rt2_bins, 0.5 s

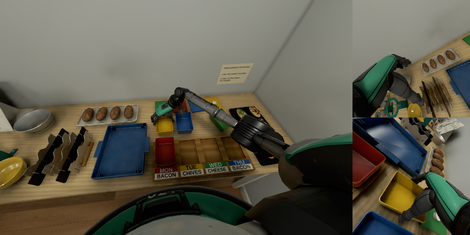R 509 -32 52, 1 1 -100, 7 100 1, 96, tips 15 -11 123, 23 105 125, 6 105 125, -10 40 66, -21 39 59. L 445 400 484, -1 0 -100, -100 0 1, 96, tips 15 12 123, 21 -106 124, 4 -106 125, -13 -107 122, -28 -104 102. Base. Head -12 50. Camera 80 -16 609, 62 -13 -77, -21 -98 0

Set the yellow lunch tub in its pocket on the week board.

0 128 128 128 128 128 128 38 128 131 129 129 127 128 128 120 128 128 128 128 128 128 128 128 128 128 128 128 128 0 128 128 128 128 128 128 128 128 128 128 128 128 128 128 128 128 128 128 128 128
